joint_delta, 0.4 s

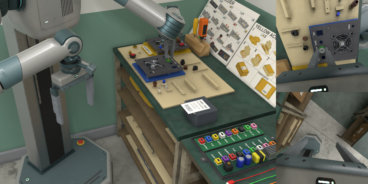R joints 67 49 -68 129 -100 102 -104, 467 -231 300, 0 0 -100, 0 -100 0, 128. L joints 64 13 115 108 -60 -81 23, 255 637 86, 0 0 -100, -47 -88 0, 26. Torso joints 839. Base. Camera 1230 -819 1027, -52 63 -57, 77 64 1

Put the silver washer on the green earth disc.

L495501504496505504501492 B500500500
